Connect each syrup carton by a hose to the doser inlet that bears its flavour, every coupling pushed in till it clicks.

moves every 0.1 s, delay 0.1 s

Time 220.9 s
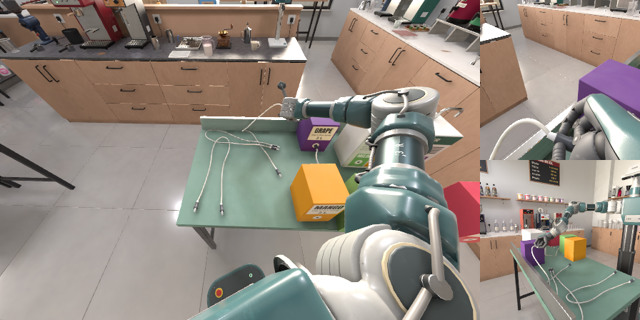C553 R556630426471579554588500548002t517535606i518559607m506545563r490543556l478542551e584556321

R512531512494499497500
R512540501491501495500
R511545493489503494500
R510546488487505493500e475530508
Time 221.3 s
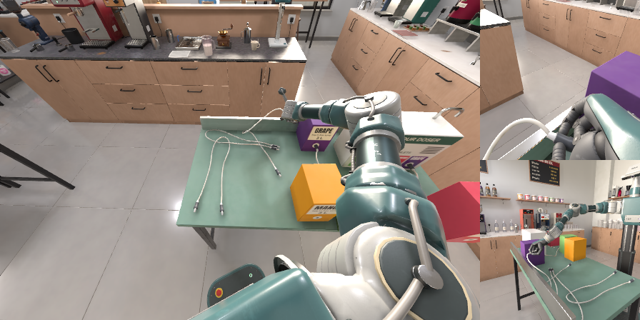C553 R562644431474585546587500549002t517535606i518559607m506545563r490543556l478542551e575561326

R508544482486507493500
R506540479486507493500
R504529482489506495500t502509496i502490494
R502519487492505496500
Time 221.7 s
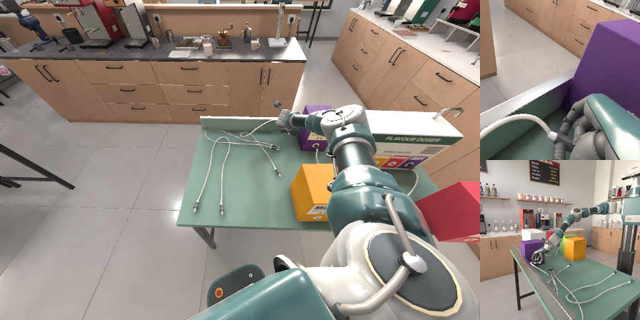C553 R566662424486594530591500541002t517535606i518559607m506545563r490543556l478542551e566572329

R501508492
hold
hold
R499498498
